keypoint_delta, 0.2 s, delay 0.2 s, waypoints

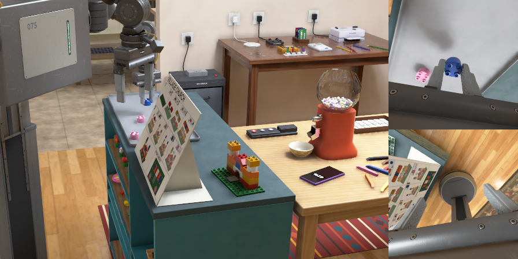R -145 441 1413, 0 100 0, -51 0 -86, 110. L -183 738 2246, 0 100 0, 84 0 55, 30. Base. Camera 803, 1 36 93, 100 -2 0

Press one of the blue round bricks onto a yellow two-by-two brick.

R501500500 L574469377474500484524500517 B500500500
